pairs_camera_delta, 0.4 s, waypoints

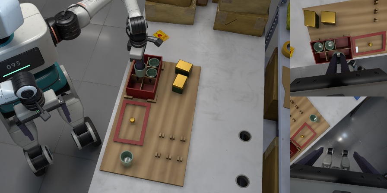R -333 108 1147, 3 54 84, -87 43 -25, 128. L -20 -121 1425, 3 55 83, -21 82 -54, 13. Base. Camera 1272, -3 -54 -84

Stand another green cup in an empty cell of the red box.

R: position x=+0 y=+0 z=+0 rotation rx=-0.1 ry=+0.0 rz=+0.0 | L: position x=-8 y=-9 z=+72 rotation rx=+0.5 ry=-0.3 rz=+0.2 grip=+1 | base forward=+0 left=+0 turn_left=+0.0
